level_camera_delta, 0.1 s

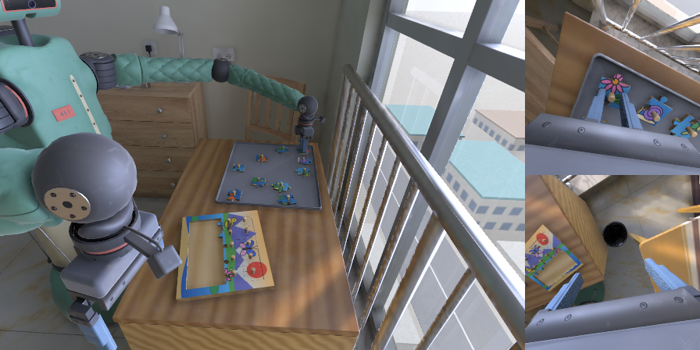R -169 377 237, 0 100 0, -26 0 -96, 110. L 205 675 1219, 0 100 0, 16 0 -99, 26. Base. Camera 702, 1 56 83, 100 -2 0

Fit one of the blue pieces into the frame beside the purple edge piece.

R500500500500500500500 L500500500500500500474 B500500500
